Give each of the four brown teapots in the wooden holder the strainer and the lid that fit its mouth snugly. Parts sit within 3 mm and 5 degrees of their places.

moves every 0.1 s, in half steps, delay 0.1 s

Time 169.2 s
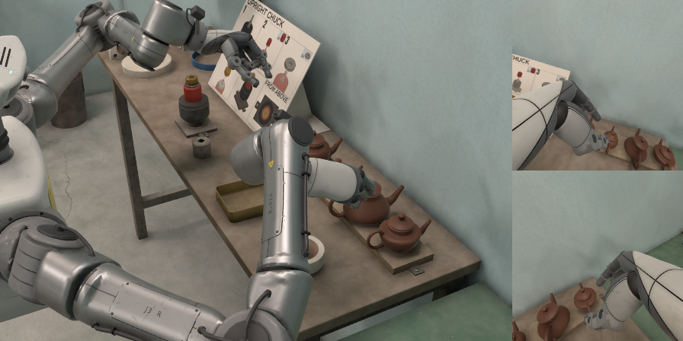C534 R535678496529573562592498460034t513516634i516585635m507547580r489544571e491670393 L496655569559567455439500421016t515472634i516427635m507453580r489457571e398651637

hold
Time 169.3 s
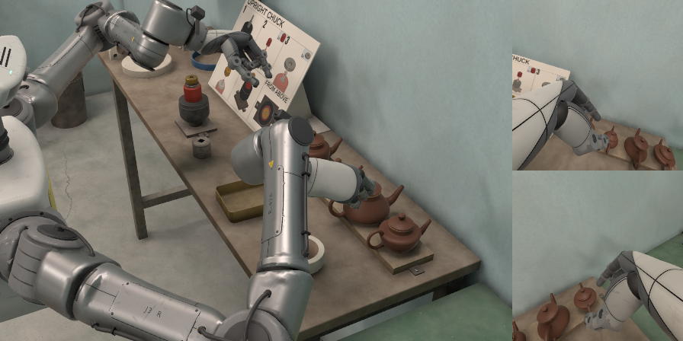C534 R535678496529573562592498460034t513516634i516585635m507547580r489544571e491670393 L496655569559567455439500421016t515472634i516427635m507453580r489457571e398651637

done
